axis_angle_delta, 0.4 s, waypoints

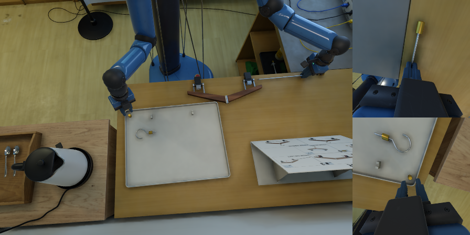R 309 -472 73, 12 -13 -98, 0 -99 13, 25. L 614 386 14, 0 0 -100, 88 -47 0, 4. Base. Camera 699 -437 897, -27 16 -95, 54 84 -2

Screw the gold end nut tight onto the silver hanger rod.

right position: 0.2 -0.3 -0.1; rotation: -0.12 0.12 0.99 31.4
left position: 0.0 0.0 0.0; gripper: 0.0
base: 0.0 0.0 0.0
